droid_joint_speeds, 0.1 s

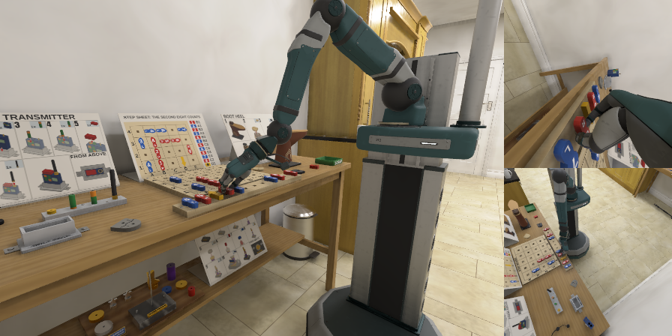R joints 38 46 119 -34 -50, 493 -354 20, 1 -59 -81, 100 0 1, 5, tips 15 33 124, 16 61 125, 6 43 69. Torso joints 672. Base. Camera 1008 213 250, -73 -65 -21, -67 74 1

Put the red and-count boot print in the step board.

[0.03, -0.14, -0.08, 0.18, -0.04, 1.00, 0.000, 0.000, 0.000, 0.000, 0.000, 0.000, 0.000, 0.000, 0.000, -0.001, 0.000, 0.000, 0.00]
